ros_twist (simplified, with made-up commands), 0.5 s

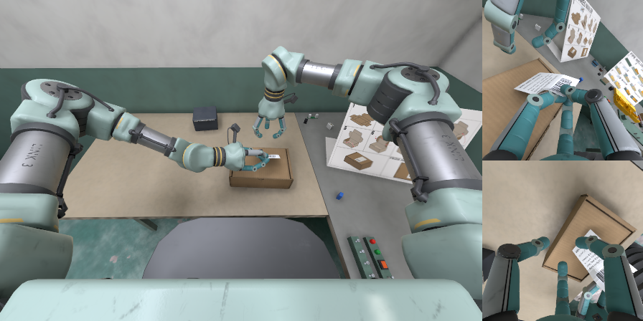R 579 -102 164, 1 0 -100, -100 5 -1, 48, tips 0 -32 147, 27 16 147, -27 16 146. L 461 -79 158, 27 -91 -32, -30 -40 87, 1, tips 0 4 145, -7 -5 140, -12 4 146. Base. Head 0 52. Camera 102 0 602, 61 0 -79, 0 -100 0

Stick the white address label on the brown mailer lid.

right_twist: {linear: {x: -0.004, y: 0.001, z: -0.022}, angular: {x: 0.00, y: 0.00, z: 0.00}}
right_gripper: {position: 0.048}
right_thumb: {thumb_x: 0.000, thumb_y: 0.000, thumb_z: 0.000}
right_index: {index_x: 0.000, index_y: 0.000, index_z: 0.000}
right_middle: {middle_x: 0.000, middle_y: 0.000, middle_z: 0.000}
left_twist: {linear: {x: 0.045, y: -0.005, z: -0.010}, angular: {x: 0.15, y: 0.00, z: 0.02}}
left_gripper: {position: 0.023}
left_thumb: {thumb_x: 0.000, thumb_y: 0.000, thumb_z: 0.000}
left_index: {index_x: 0.000, index_y: 0.002, index_z: -0.002}
left_middle: {middle_x: 0.000, middle_y: 0.000, middle_z: -0.002}
cmd_vel: {linear: {x: 0.000, y: 0.000}, angular: {z: 0.000}}
head: {pan: 0.00, tilt: 0.00}
